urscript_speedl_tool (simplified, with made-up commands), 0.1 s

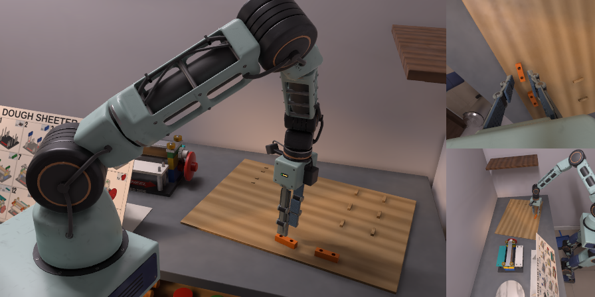R 174 636 906, -2 100 1, 62 1 79, 38. Base. Camera 1509, 1 44 90, 100 -2 0

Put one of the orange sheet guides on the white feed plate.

speedl(in_tool([0.008, 0.001, 0.082, 0.00, 0.00, 0.00]), a=5)
rq_move(186)
set_base([0.000, 0.000, 0.00])
